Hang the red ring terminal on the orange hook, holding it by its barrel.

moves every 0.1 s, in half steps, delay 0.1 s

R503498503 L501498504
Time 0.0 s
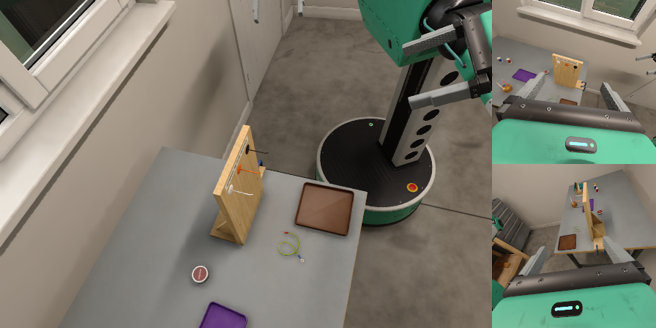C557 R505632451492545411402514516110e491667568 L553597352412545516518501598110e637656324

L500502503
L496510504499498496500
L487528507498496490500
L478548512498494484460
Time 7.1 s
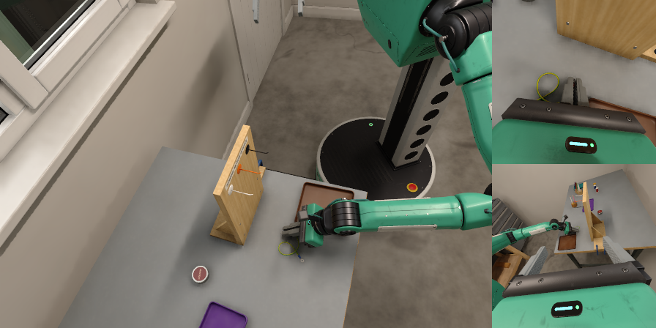C557 R505632451492545411402514516110e491667568 L497734341427567512515500599005e630685334

L503436503502498513500
L506426506505494524500
L509422508509492539500
L510418510514490552500
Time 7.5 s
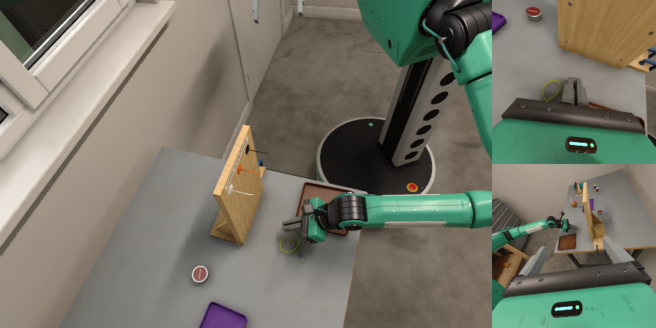C557 R505632451492545411402514516110e491667568 L498721341419557511513499599005e637681333

L512410514517488558500
L513402515519488558500
L515394520527490556500
L516388521531494555500
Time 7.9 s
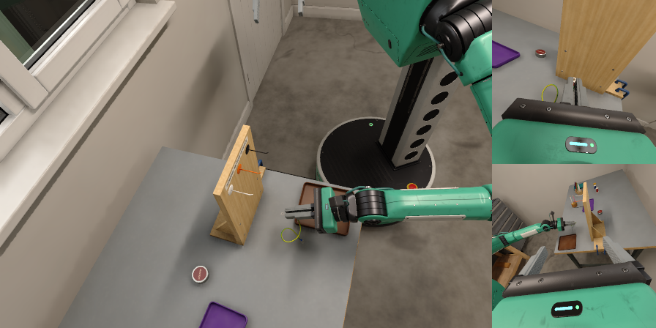C557 R505632451492545411402514516110e491667568 L500704344403524509507492599005e646684339

L516384521531496555500e508456477
L516386518528500552500e498478487
L506400517521502545500e486506497
L492420517515502534500e473522502
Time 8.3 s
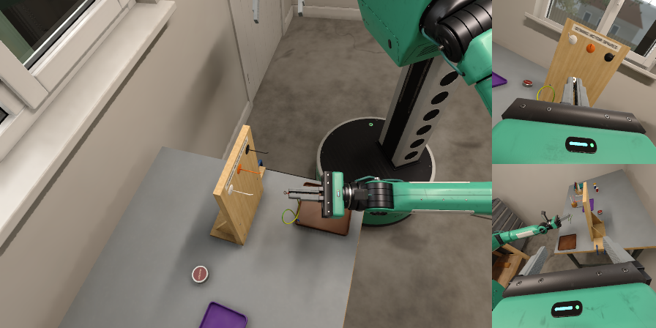C557 R505632451492545411402514516110e491667568 L503678348402480507512472595005e649679336

L478444517507502518500
L472464515502500507500
L480480509
L493492504
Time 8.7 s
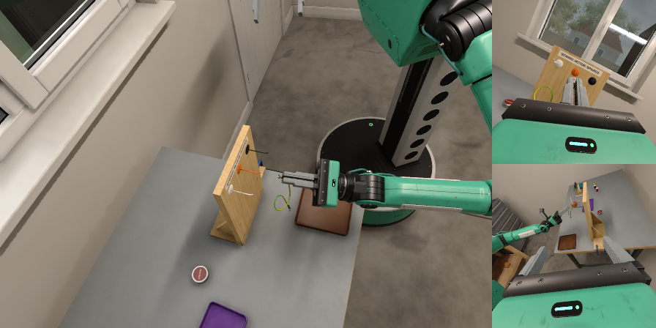C557 R505632451492545411402514516110e491667568 L498668351405468506516469594005e643686338

hold
L503498503
hold
hold
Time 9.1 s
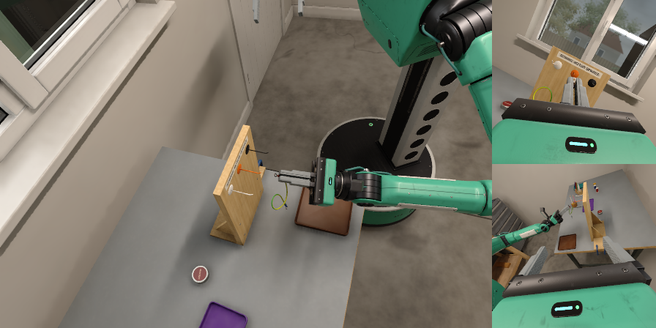C557 R505632451492545411402514516110e491667568 L498668351405468506516470594005e643686338

hold
L497494503
L493490502
L483488500
